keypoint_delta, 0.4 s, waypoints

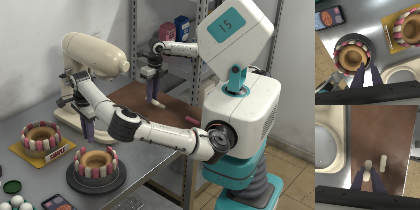R 13 1127 1822, -4 100 -6, 71 7 70, 25. L -222 1065 1434, 6 100 8, -62 -3 79, 20. Camera 1204, 2 54 84, 100 -3 0

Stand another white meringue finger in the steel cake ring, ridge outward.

R505490427459483475470497436 L544492493556478552519495538
